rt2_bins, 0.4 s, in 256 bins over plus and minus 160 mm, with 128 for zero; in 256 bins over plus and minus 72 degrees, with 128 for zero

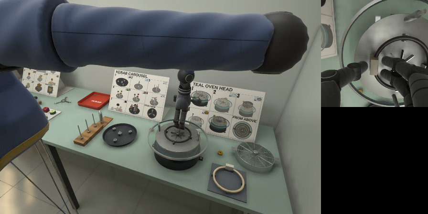R 598 -520 154, -1 1 -100, -100 -1 1, 27, tips 0 -25 176, 15 24 178, -15 24 178. Base. Camera -155 -699 725, 79 31 -53, 37 -93 0

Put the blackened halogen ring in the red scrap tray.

0 128 128 127 128 128 128 224 128 131 128 128 124 128 128 124 128 128 128 128
